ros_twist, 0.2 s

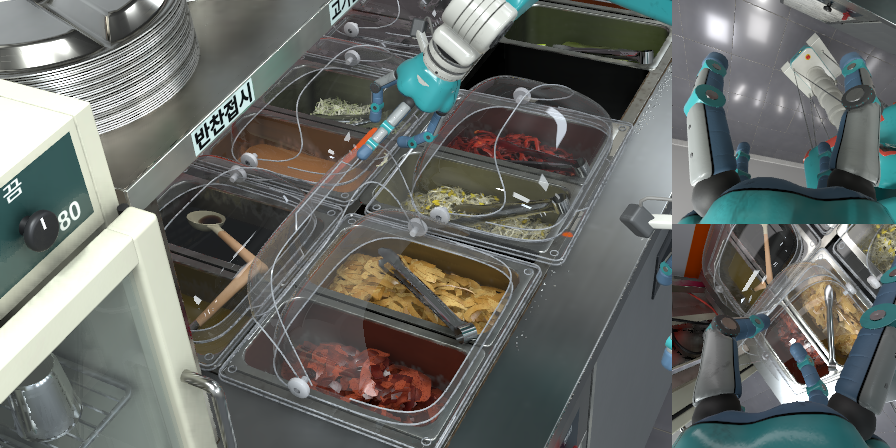R 360 -585 1122, 35 -43 -83, -30 79 -53, 33, tips 0 -28 123, 101 0 104, 0 19 123, -101 0 104. L 419 0 1254, 0 0 -100, 0 -100 0, 126, tips 0 73 123, 73 0 123, 0 -73 123, -73 0 123. Camera 1025 391 1944, -38 -67 -64, -82 56 -10

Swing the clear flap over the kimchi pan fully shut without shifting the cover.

right_twist: {linear: {x: 0.008, y: 0.004, z: -0.002}, angular: {x: 0.00, y: 0.00, z: 0.00}}
right_gripper: {position: 0.033}
right_thumb: {thumb_x: 0.000, thumb_y: 0.000, thumb_z: 0.000}
right_index: {index_x: 0.000, index_y: 0.000, index_z: 0.000}
right_middle: {middle_x: 0.000, middle_y: 0.000, middle_z: 0.000}
right_ring: {ring_x: 0.000, ring_y: 0.000, ring_z: 0.000}
left_twist: {linear: {x: 0.000, y: 0.000, z: 0.000}, angular: {x: 0.00, y: 0.00, z: 0.00}}
left_gripper: {position: 0.126}
left_thumb: {thumb_x: 0.000, thumb_y: 0.000, thumb_z: 0.000}
left_index: {index_x: 0.000, index_y: 0.000, index_z: 0.000}
left_middle: {middle_x: 0.000, middle_y: 0.000, middle_z: 0.000}
left_ring: {ring_x: 0.000, ring_y: 0.000, ring_z: 0.000}
